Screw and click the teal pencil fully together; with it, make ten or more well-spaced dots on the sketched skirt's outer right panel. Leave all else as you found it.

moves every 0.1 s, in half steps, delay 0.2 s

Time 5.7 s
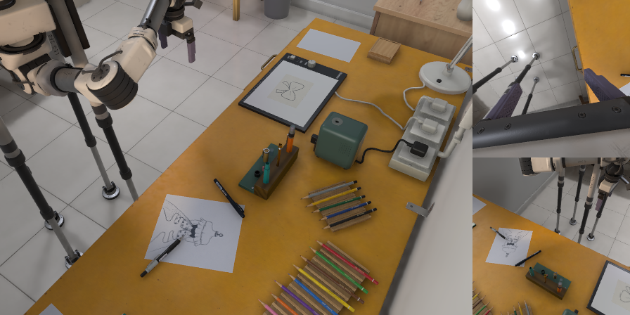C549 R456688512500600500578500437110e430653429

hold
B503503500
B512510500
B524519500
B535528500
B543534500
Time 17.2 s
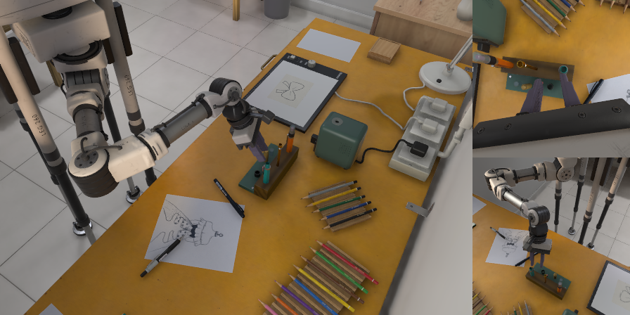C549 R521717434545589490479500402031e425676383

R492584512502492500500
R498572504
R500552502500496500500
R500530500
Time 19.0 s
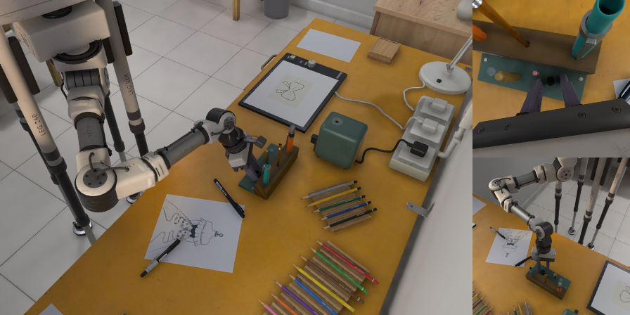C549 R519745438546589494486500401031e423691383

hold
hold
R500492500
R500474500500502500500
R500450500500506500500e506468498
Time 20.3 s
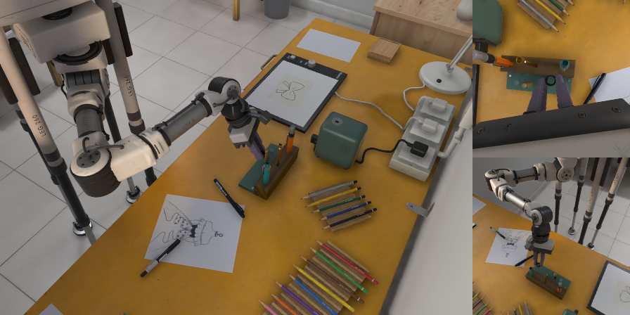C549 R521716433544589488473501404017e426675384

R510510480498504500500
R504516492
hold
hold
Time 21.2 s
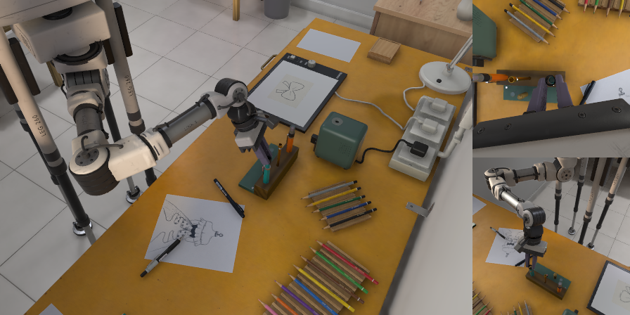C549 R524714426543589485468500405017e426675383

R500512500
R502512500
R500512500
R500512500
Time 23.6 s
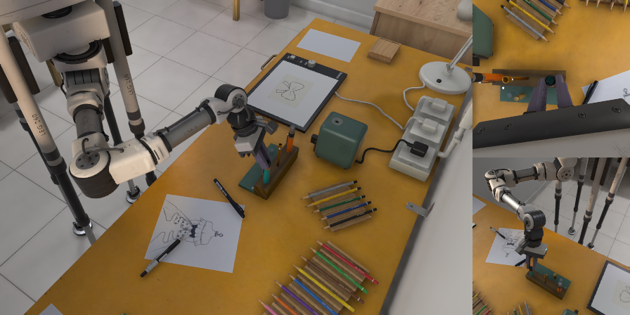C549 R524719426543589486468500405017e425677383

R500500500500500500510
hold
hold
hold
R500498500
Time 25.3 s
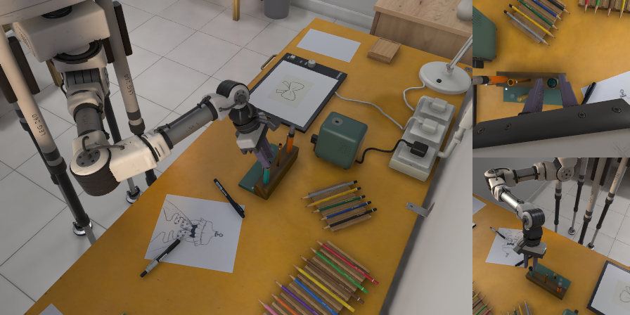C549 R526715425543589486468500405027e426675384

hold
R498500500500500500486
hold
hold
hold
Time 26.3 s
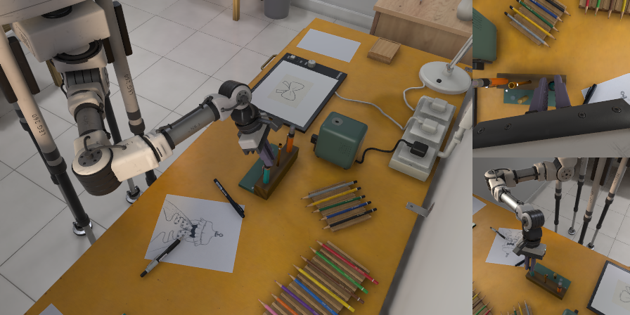C549 R527715425543589486468500405013e427675384

R500512500
R500514500
R500518500
R500524500
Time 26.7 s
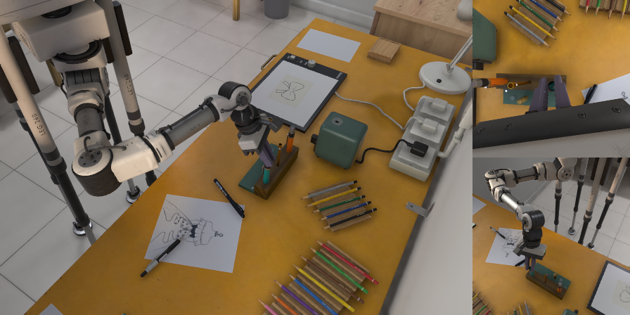C549 R527716425544589485468500405013e427676384

R500528500
R500532498
R502538498
R502542500
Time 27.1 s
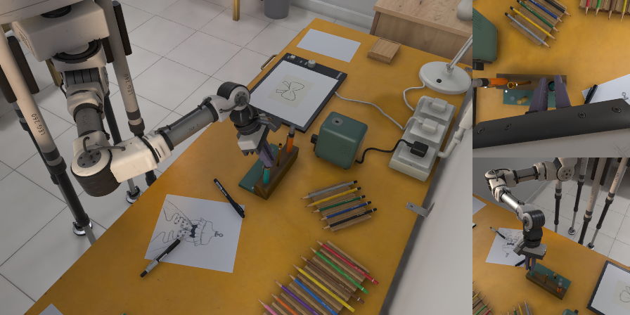C549 R527716425545588485468500405013e427676384

R500548500
R500550500
R504506498502500504500
R502506500
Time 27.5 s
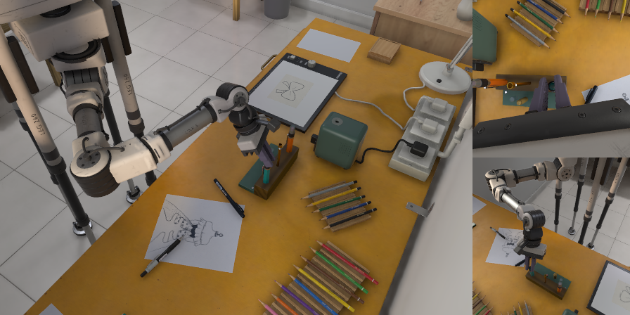C549 R527716425546587485468500405013e426677384

hold
hold
R502506500
hold
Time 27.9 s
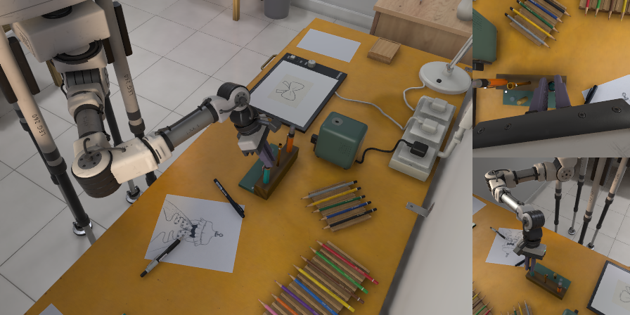C549 R527716425545588485468500405013e427677384

R500504500500500504500
R500498500
R500492500
hold
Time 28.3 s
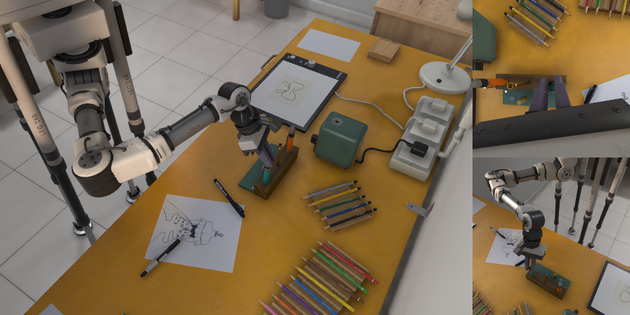C549 R527716425544589485468500405013e427677384

hold
hold
hold
hold
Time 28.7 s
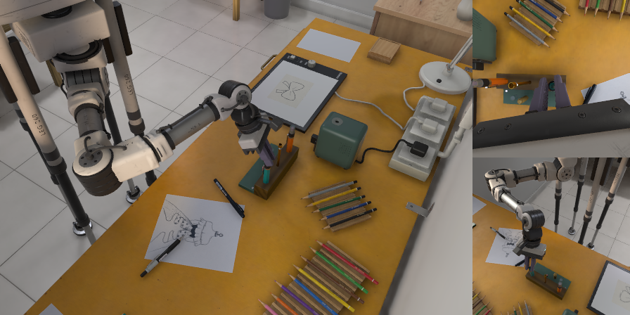C549 R527715425543589485468500405013e427676384

hold
hold
hold
R500500500502500500514
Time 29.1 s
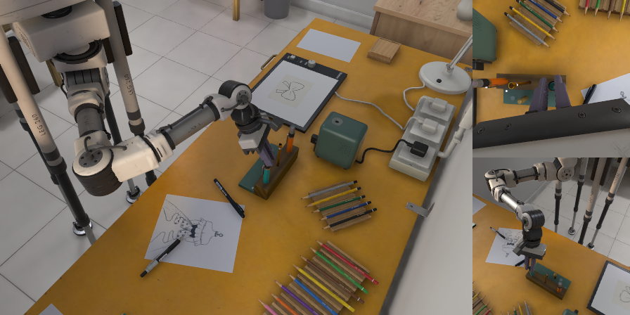C549 R527715425543589485468500405013e427676384

hold
hold
hold
hold
hold
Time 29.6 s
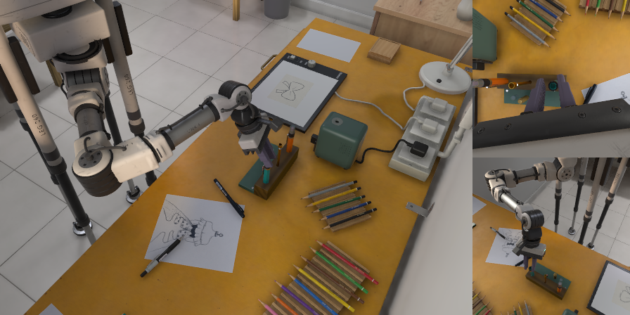C549 R527715425543589486468501405027e427676384

R498506502
R496518502
R496524502
R498518500
R498508500
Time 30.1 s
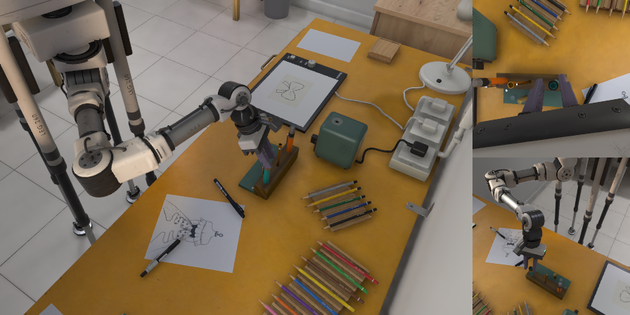C549 R527717425543589486468501405027e427677384

hold
hold
R500502500500500500480
hold
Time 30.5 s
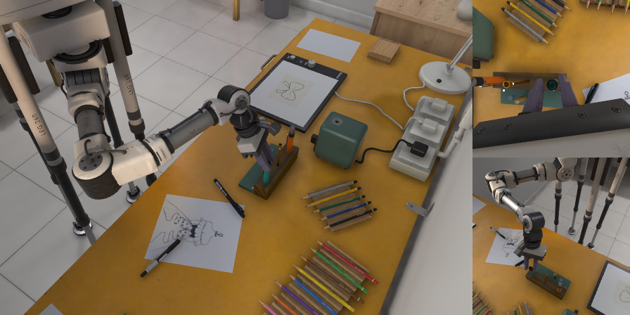C549 R526719425543589486468501405027e426678383

hold
hold
R500498500
R500496500
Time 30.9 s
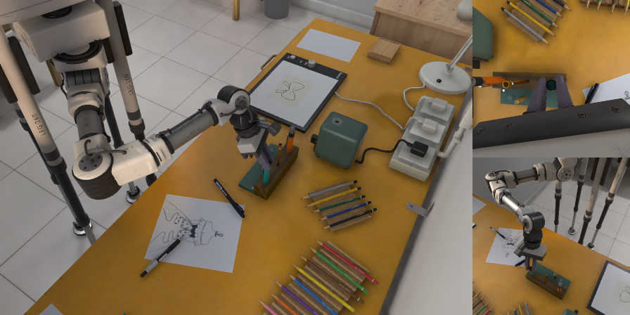C549 R526719425543589486468501405017e426678383

R500494500
hold
R500502500
R500506500
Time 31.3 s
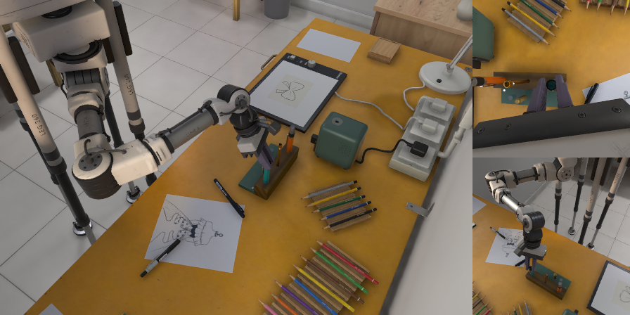C549 R526718425543589486468501405017e426678383

hold
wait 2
R500498500500500500512
hold
hold
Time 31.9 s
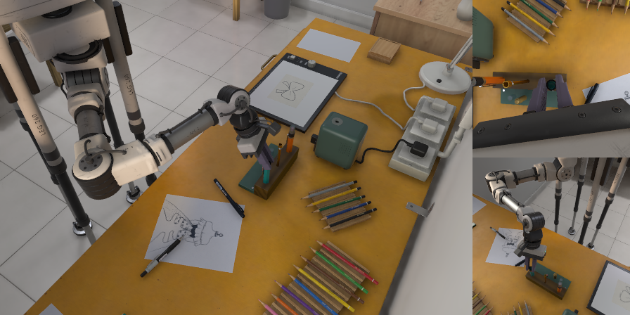C549 R526719425543589486468501405017e426678383

hold
hold
hold
R500494502500498502500
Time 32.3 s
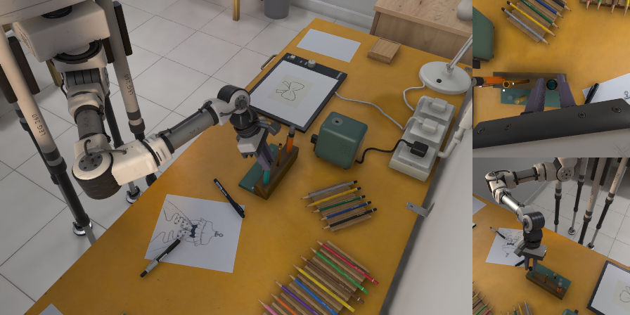C549 R526719425543589486468501405029e426678383

R500482502500494506500
R502472504500488510500
R506468512500482516500
R510470520501476522496
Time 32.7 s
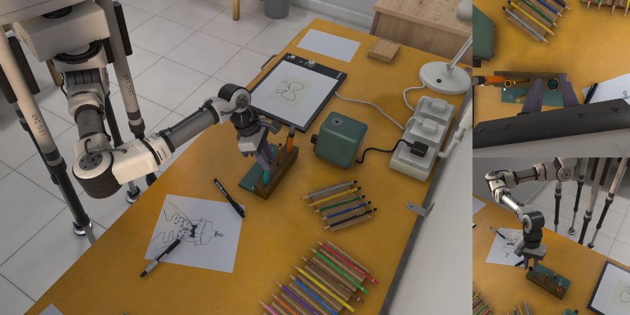C549 R526717425542590487470500405029e427677384

R515478528501472524500
R515484530501472522500
R515490534501474522500e553478529
R517494534501474522500e553480531
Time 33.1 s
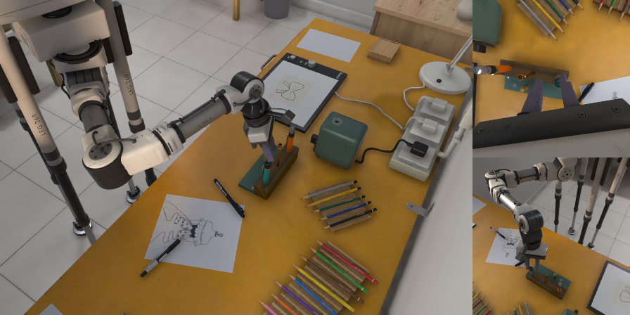C549 R528711429531595493486498401029e434672387

R519496536501474522500e555482535
R517500534501474522500
R517504534501474524500
R513510528500476520500
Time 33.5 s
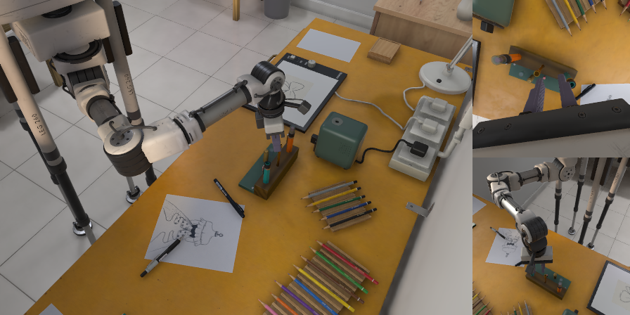C549 R531710436516599498505498400025e445668393

R508516518500482514500
R504518508500490508500
hold
hold
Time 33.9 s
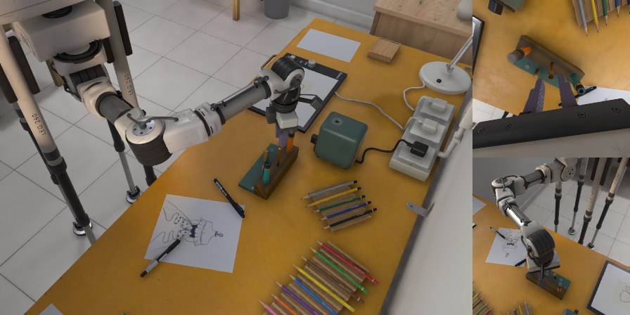C549 R534712442501600500522500402025e455668400

hold
R498510498500486500500
R498520498500472500500
R498522498500470500500
